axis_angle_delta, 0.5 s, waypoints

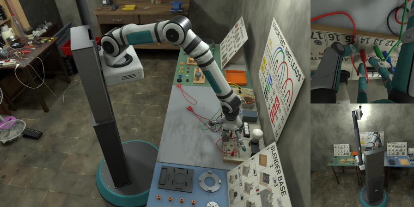R 547 -400 60, 21 8 -97, 91 33 23, 35, tips 0 -28 148, 112 -37 129, 13 19 147, -14 21 147, -112 -37 130. Base. Camera -13 -1097 1017, 17 74 -66, 96 -28 -7

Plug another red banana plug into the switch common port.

position: 0.3 1.0 6.0; rotation: 0.56 0.82 0.08 18.9; gripper: 3.1; thumb: 0.0 0.5 -0.2; index: 0.1 0.0 0.0; middle: 0.0 0.0 0.0; ring: 0.0 0.0 0.0; little: 0.0 0.0 0.0
base: 0.0 0.0 0.0
